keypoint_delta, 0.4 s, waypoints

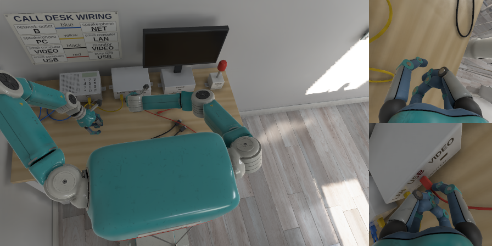R -90 1155 687, -13 81 57, 17 58 -80, 0, tips 0 13 106, 13 0 124, 0 -15 78, -5 0 123. L -223 1107 497, 50 86 -7, 86 -50 -11, 0, tips 0 -13 105, 17 0 123, 0 15 78, -17 0 123. Base. Camera 1196, 13 89 44, 99 -15 0

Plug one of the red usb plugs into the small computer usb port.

R503498519502499501502499501t500503496i488500492m500498501r518500488 L500500500500500501500500501t500497497i500500500m500501501r500500500 B500500500
